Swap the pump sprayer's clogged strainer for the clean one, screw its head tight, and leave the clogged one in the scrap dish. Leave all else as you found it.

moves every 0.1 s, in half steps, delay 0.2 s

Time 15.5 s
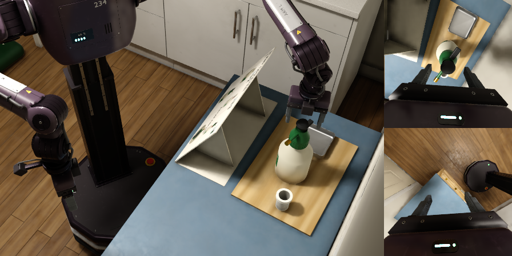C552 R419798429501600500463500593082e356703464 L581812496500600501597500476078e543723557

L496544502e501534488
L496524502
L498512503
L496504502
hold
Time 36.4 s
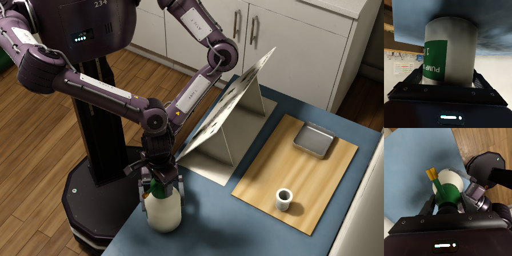C552 R476828453500600501423500564060e410722469 L477852449512534407599500513106e522783544

R497498500498392499500e506506502
R497498500498392499500e502502501
R497498500498392499500e500502500
R497498500498392499500e504506501
R497498500498392499500e503500502
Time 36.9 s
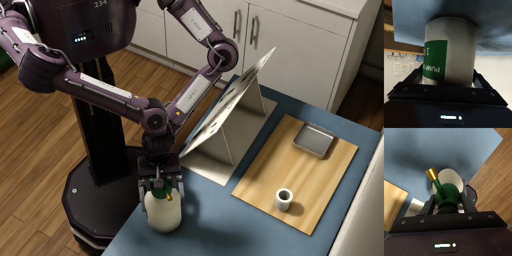C552 R476827453500600500406500466060e411721469 L477852449512534407599500513106e522783544

R499498502498392499500e502502501
R499498502498392499500e502502501
R499498502501392498500e500502500
R499498502501392498500e501508498
R499498502500392500500e500504500
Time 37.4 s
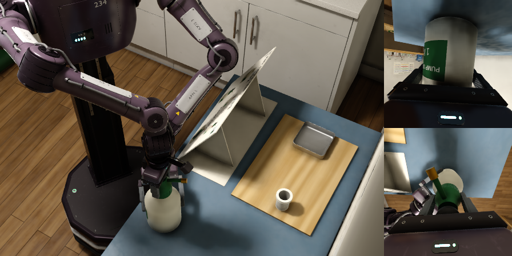C552 R476827453500600500481500402060e411721469 L477852449512534407599500513106e522783544

R498498503501392498500e503500502
R498498503501392498500e502500501
R498496503500392500500e504506501
R499496502500392500500
R497498500500398500500
